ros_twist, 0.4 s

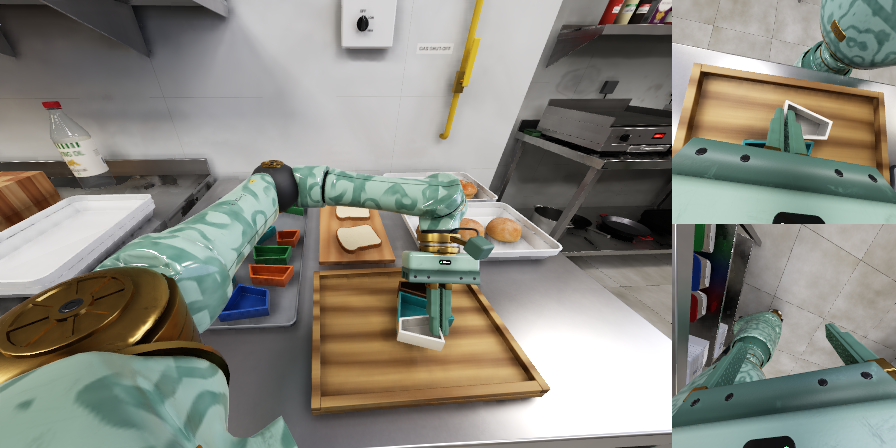R 348 -329 1087, 0 0 -100, -1 -100 0, 110. L 436 136 947, -41 -45 -79, -75 66 2, 3. Base. Head 50 34. Camera 161 68 1302, 53 64 -56, 77 -64 0

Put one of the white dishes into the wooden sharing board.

right_twist: {linear: {x: 0.000, y: 0.000, z: 0.000}, angular: {x: 0.00, y: 0.00, z: 0.00}}
right_gripper: {position: 0.110}
left_twist: {linear: {x: 0.006, y: 0.003, z: -0.023}, angular: {x: 0.00, y: 0.00, z: 0.00}}
left_gripper: {position: 0.000}
cmd_vel: {linear: {x: 0.000, y: 0.000}, angular: {z: 0.000}}
head: {pan: 0.00, tilt: 0.00}
